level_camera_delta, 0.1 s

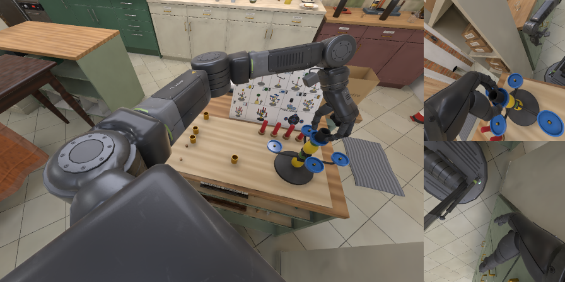R 245 719 -245, -47 48 -74, 42 86 30, 96, tips 15 -12 123, 24 105 124, 6 106 125, -10 40 66, -21 39 60. L 347 377 319, -2 100 1, -61 -2 79, 34, tips 14 -25 124, 24 -74 125, 6 -74 125, -10 -43 56, -22 -42 51. Base. Head 44 53. Camera 1454, 0 80 60, 100 0 0

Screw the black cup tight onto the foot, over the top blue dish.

R501500500500500500500t500500500i499500500m500500500r500500500l499500501 L500499499499447499499t501500500i500500500m500503499r500500500l500500500 B500500500
